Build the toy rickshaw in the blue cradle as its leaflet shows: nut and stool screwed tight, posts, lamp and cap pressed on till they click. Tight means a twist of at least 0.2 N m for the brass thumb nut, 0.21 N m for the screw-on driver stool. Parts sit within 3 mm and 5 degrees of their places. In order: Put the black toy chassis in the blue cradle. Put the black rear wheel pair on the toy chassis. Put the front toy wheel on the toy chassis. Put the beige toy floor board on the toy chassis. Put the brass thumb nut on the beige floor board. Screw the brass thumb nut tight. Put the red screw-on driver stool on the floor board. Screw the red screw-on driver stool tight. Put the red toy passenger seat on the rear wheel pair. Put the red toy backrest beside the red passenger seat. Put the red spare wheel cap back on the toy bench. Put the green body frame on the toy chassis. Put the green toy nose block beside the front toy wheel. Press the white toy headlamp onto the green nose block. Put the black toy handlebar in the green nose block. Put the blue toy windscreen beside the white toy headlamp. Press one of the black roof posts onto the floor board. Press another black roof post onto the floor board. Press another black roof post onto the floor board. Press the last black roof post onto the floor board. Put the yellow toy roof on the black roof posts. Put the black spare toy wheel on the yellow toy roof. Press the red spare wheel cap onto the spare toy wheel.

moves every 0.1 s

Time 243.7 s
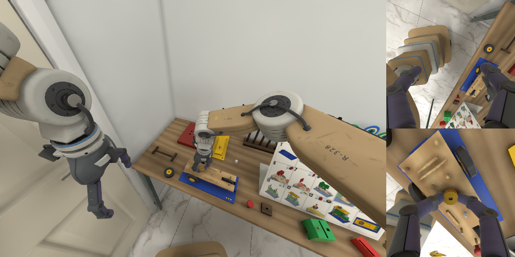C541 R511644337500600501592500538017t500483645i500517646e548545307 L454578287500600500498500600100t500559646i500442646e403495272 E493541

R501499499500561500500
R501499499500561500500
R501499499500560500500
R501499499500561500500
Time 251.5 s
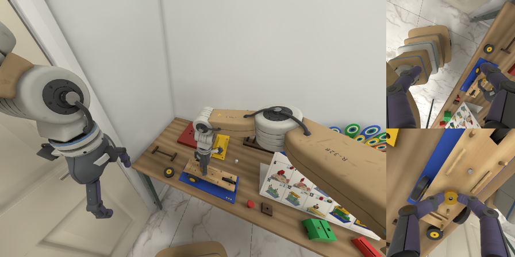C541 R511644337501600500504500400017t500483645i500517645e550552307 L454578287500600500498500600100t500559646i500442646e403494271 E493541

R501499498500561500500e497500499
R501499498500558500500
R501499498500549500500e497501499
R501499498500537500500
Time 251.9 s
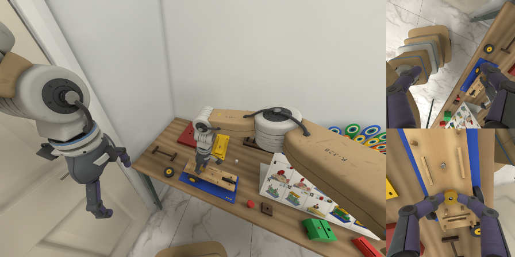C541 R511644337501600499431500427017t500483645i500517645e550552307 L454577287500600500498500600100t500559646i500442646e403494271 E493541

R500499498500531500500
R500499498500530501500e499500500
R501499498500530501500
R500499498500530500500e497499499
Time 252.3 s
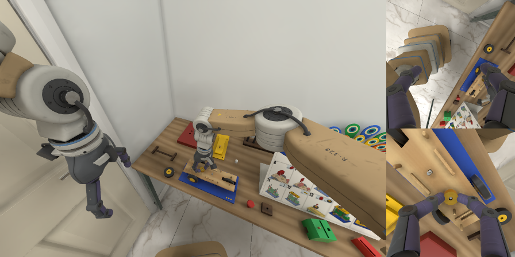C541 R511644337500600499407500463017t500483645i500517645e550552307 L454578287500600500498500600100t500559646i500442646e403494271 E493541

R500499499500530500500
R500499499500530500500
R501499498500530500500e499500499
R501499499500530500500
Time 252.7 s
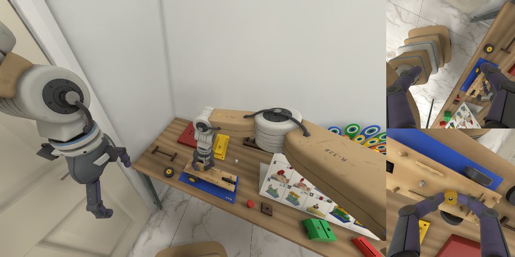C541 R511644337500600499400500506017t500483645i500517645e550552307 L454578287500600500498500600100t500559646i500442646e403494271 E493541

R500499499500530500500
R500499499500530500500e498500498
R501499499500530500500
R501499499501530500500e499499500
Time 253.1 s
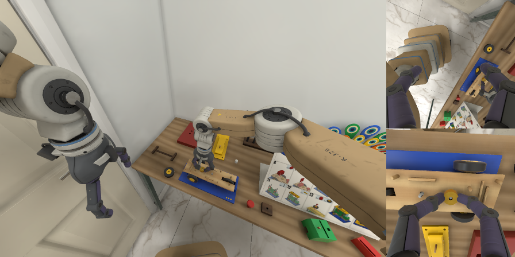C541 R511644337500600499411500546017t500483645i500517645e550552307 L454578287500600500498500600100t500559646i500442646e403494271 E493541

R500499498500530500500
R500499498500529500500
R500499498500523500500e498501499
R501499499500516500500
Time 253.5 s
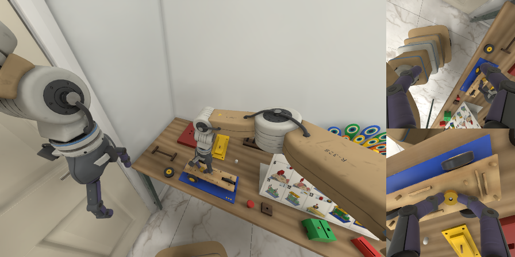C541 R511644337500600500434500576017t500483645i500517645e550553307 L454578287500600500498500600100t500559646i500442646e403494271 E493541

R501499499500512500500
R501499498500497500500
hold
hold
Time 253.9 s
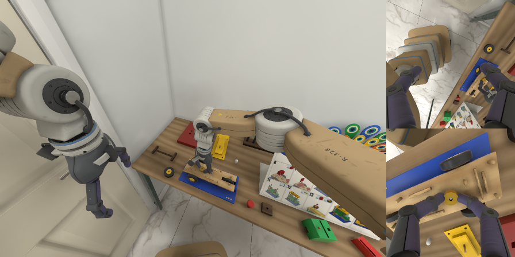C541 R511644337500600500435500576017t500483645i500517645e550552307 L454578287500600500498500600100t500559646i500442646e403494271 E493541

hold
hold
R501499499500506500500
R501498499500510500500e497498499
